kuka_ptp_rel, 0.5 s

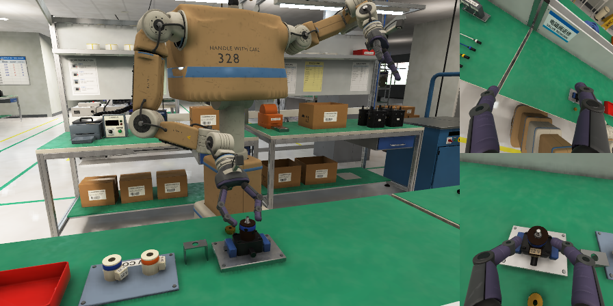R joints 3 14 -56 94 52 -45 105, 413 -184 88, 76 -8 -64, -10 -100 1, 49, tips 0 -33 146, 0 32 147. L joints 14 108 8 138 -57 6 -106, 370 372 455, 60 -21 -77, 16 -91 37, 126, tips 0 75 146, 0 -74 147. Torso joints 660. Base. Camera 955 -515 419, -85 46 -25, 47 88 0

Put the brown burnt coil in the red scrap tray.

R: PTP_REL {A1 1.52, A2 0.50, A3 0.83, A4 -2.90, A5 -4.63, A6 0.50, A7 4.42}
R: GRIP(15.7)
R: SET_thumb({thumb_x 0.0, thumb_y 23.9, thumb_z -8.9})
R: SET_index({index_x 0.0, index_y -33.3, index_z -14.7})
L: PTP_REL {A1 0.21, A2 -0.13, A3 -0.14, A4 0.00, A5 -0.12, A6 0.01, A7 -0.08}
